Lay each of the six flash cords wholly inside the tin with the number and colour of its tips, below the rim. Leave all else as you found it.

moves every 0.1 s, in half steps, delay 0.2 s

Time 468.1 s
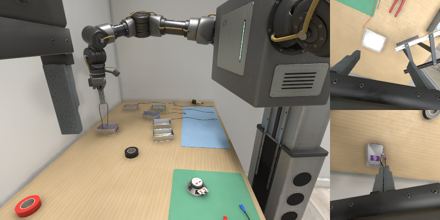C522 R423564444500600500515500401000e473476476 L475521277500600500503500400110e531432255

R495500527500536500500
R499500515500518500500
R500500504
hold
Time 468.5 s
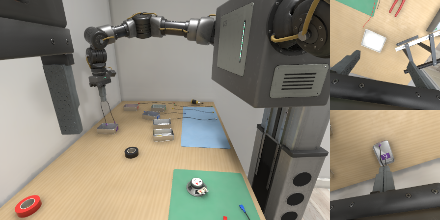C522 R421564453500600499474499403000e474477480 L475521277500600500503500400110e531432255

hold
hold
hold
hold
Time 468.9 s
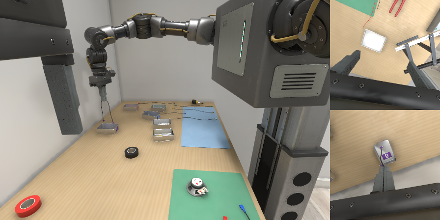C522 R421564454500600499472499404000e474477480 L475521277500600500503500400110e531432255

hold
hold
hold
hold
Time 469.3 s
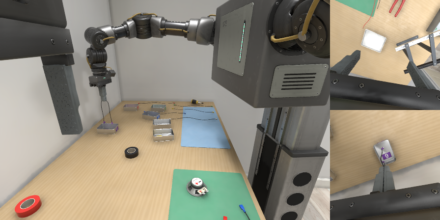C522 R421564454500600499472499404000e474477480 L475521277500600500503500400110e531432255

hold
R500500500500502500500
hold
hold
